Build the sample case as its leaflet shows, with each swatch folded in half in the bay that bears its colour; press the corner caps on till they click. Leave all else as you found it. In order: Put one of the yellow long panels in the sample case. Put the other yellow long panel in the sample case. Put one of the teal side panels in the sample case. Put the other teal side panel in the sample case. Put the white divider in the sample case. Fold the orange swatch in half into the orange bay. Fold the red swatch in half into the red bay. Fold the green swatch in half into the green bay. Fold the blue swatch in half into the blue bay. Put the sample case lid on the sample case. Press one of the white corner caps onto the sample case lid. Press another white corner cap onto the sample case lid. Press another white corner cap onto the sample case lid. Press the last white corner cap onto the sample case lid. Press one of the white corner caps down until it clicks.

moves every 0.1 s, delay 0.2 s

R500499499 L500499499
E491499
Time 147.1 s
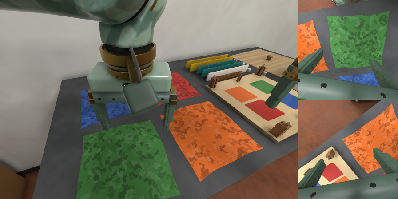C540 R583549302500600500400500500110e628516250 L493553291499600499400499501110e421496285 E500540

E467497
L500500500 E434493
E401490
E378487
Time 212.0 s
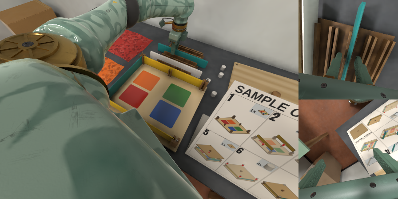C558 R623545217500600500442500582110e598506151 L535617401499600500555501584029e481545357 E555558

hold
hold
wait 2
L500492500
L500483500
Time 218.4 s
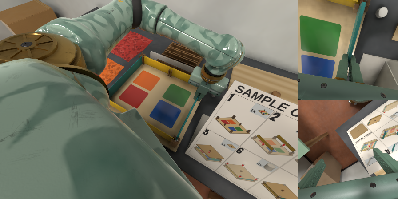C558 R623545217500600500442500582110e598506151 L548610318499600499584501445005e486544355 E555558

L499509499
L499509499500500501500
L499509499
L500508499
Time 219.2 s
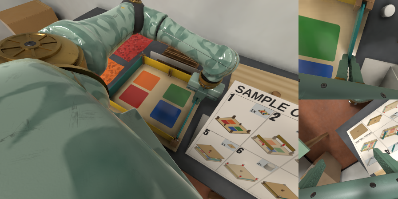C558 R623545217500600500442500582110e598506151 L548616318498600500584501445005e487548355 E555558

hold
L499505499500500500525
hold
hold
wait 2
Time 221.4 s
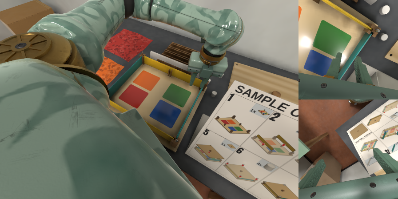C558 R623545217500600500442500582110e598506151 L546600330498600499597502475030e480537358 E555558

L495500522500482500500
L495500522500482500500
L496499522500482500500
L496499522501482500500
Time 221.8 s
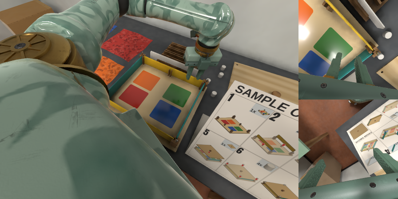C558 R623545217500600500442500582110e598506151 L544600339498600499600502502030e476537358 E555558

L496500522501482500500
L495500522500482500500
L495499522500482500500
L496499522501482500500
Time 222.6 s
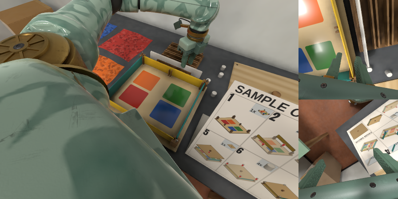C558 R623545217500600500442500582110e598506151 L541600359499600499585502553030e470535359 E555558

L495500522500482500500
L496500521501482500500
L496502519501484500500
L497504516501488500500
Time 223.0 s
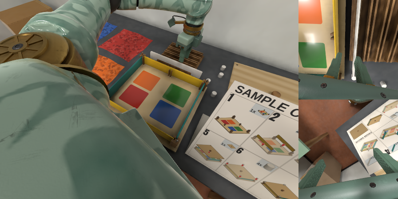C558 R623545217500600500442500582110e598506151 L540601368499600498567502574030e469535359 E555558

L498510509500493500500
L499514503
L500511500
hold
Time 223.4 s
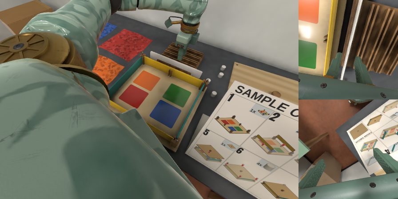C558 R623545217500600500442500582110e598506151 L539604374499600499555501584030e469536359 E555558

hold
hold
L499503500
L499508500501500500500
L499513500
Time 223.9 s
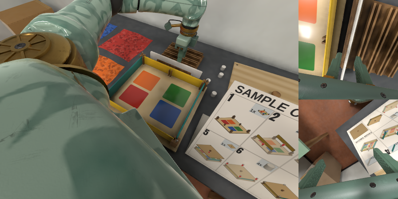C558 R623545217500600500442500582110e598506151 L539606374499600499555501583030e469537359 E555558

L499516500
L500516500
L500515500
L500512500
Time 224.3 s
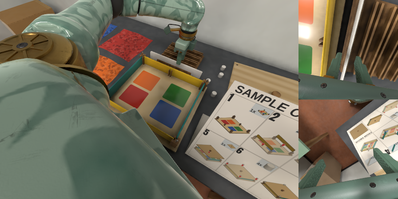C558 R623545217500600500442500582110e598506151 L538611374499600500555501583030e470539359 E555558

L499509500
hold
hold
hold
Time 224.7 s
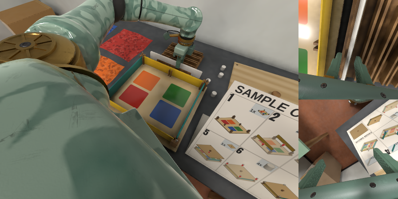C558 R623545217500600500442500582110e598506151 L539617374499600500555501583030e471542359 E555558

L500500499500499500470
hold
hold
L499499500
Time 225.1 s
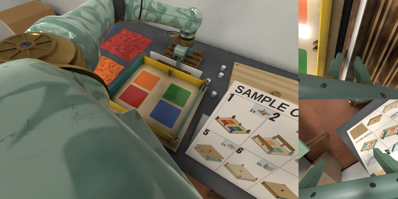C558 R623545217500600500442500582110e598506151 L539617374499600500555501584013e471542359 E555558

hold
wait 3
L500491500
L500481500
L499470500
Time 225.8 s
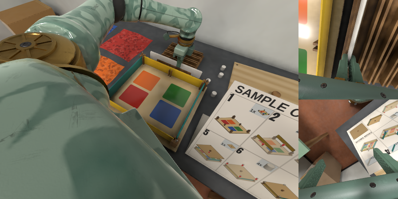C558 R623545217500600500442500582110e598506151 L538617374499600500554501584005e471542359 E555558

L499462499
L499458497e495479501
L497459495500499500500
L494471493500493500500
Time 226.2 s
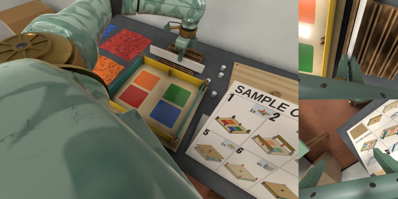C558 R623545217500600500442500582110e598506151 L538606374499600500554500584005e469537359 E555558

L492485490500486500500
L490495488500483501500
L490498486500482501500
L489499485499481500500
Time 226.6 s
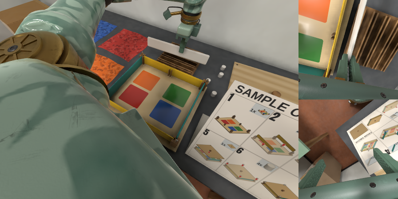C558 R623544217500600500442500582110e598506151 L536593371500600500545500589005e465530359 E555558

L488499485499481500500
L488500485500482500500
L489500485500482500500
L489499484500482500500
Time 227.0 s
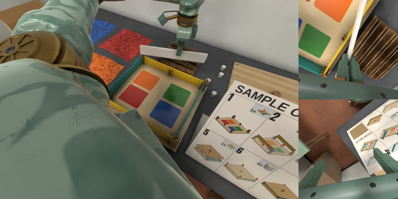C558 R623544217500600500442500582110e598506151 L531592365499600500519500598005e460529359 E555558

L489499484500482500500
L488499485500482500500
L488499486499482500500
L489499485499482500500
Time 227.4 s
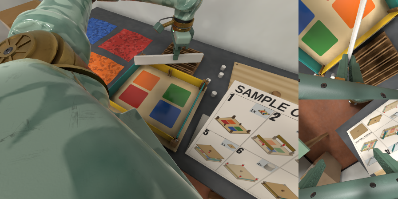C558 R623544217500600500442500582110e598506151 L527592359499600501492499600005e455529359 E555558

L489499485500482501500
L489499485500482501500
L488500485500481500500
L488500485500481500500
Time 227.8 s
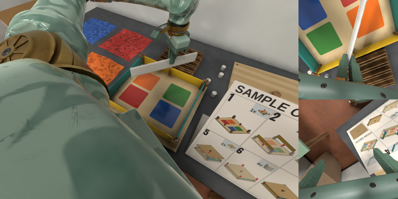C558 R623544217500600500442500582110e598506151 L522592352499600500466499594005e450528358 E555558

L488499485500482500500
L489499485500482500500e492496498
L489500485499482500500
L489500485499482500500
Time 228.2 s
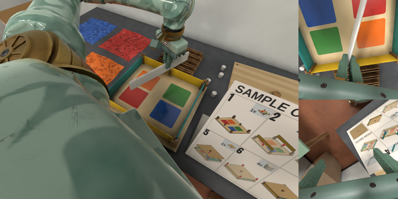C558 R623544217500600500442500582110e598506151 L517592346499600501441499581005e446528357 E555558

L489501486500482500500
L491506489500486501500
L493513492500491501500
L497516495500495500500
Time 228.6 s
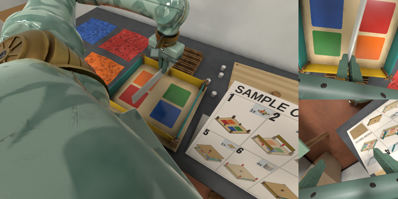C558 R623545217500600500442500582110e598506151 L512593340499600500421499562005e443528357 E555558

L499515498
L499509499
L499503500
L500500500
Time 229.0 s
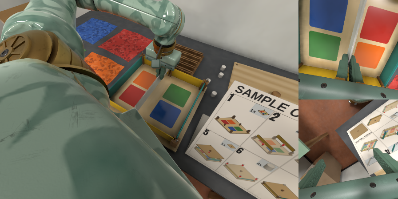C558 R623545217500600500442500582110e598506151 L511599338498600500416498554005e443530357 E555558

hold
hold
L500501500
L499504500
L499507500
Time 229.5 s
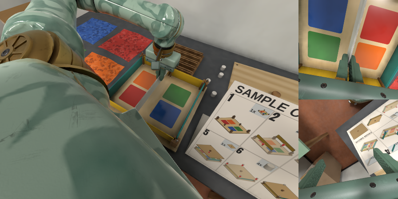C558 R623545217500600500442500582110e598506151 L511600338498600500416499555005e443531357 E555558

L499508500
L500509500499500501500
L500510499
L499509499500500500500
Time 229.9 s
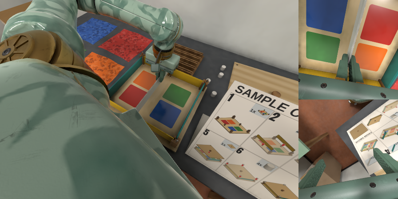C558 R623545217500600500442500582110e598506151 L510603338498600500416498555005e443531357 E555558

L499508500
L500506500
L500504500
hold
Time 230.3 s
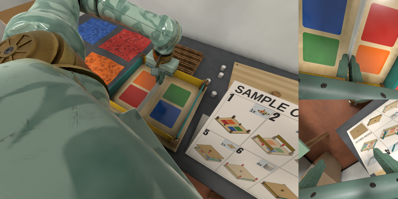C558 R623545217500600500442500582110e598506151 L510607338498600500416498555005e444532357 E555558

hold
hold
hold
hold
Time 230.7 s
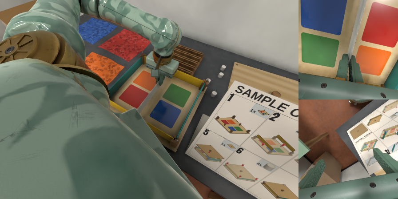C558 R623545217500600500442500582110e598506151 L510608338498600500416498555005e444533357 E555558

L500502499
L500504499
L500507500
L500509500
L499511499
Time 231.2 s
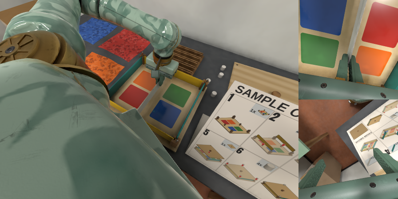C558 R623545217500600500442500582110e598506151 L510609338498600500416498555005e445533357 E555558

L499510499
L500509499
L500508500
L500507499
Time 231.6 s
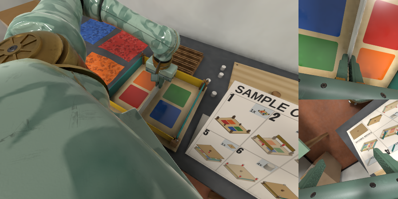C558 R623545217500600500442500582110e598506151 L510614338498600499416498555005e446535357 E555558

L500505499
hold
hold
L500504499500500500525
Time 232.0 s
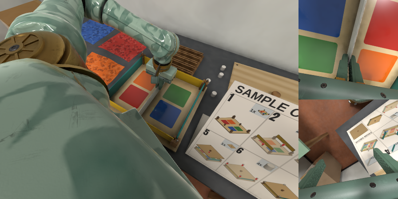C558 R623545218500600500442500582110e598507151 L510616338498600500416498555005e446535358 E555558

hold
hold
hold
L499499500
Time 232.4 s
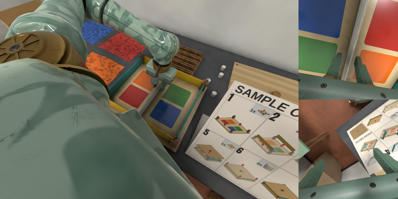C558 R623545217500600500442500582110e598506151 L510617338498600500416498555030e447536358 E555558

hold
hold
hold
L500491500
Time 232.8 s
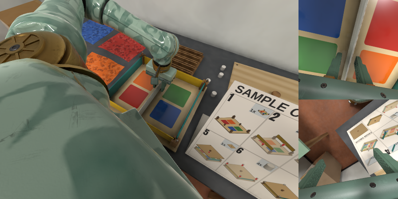C558 R623545217500600500442500582110e598506151 L510617338498600500416498555030e447536358 E555558

L500481500
L500472500500501500500
L500469500500504500504
L501473502500510500500
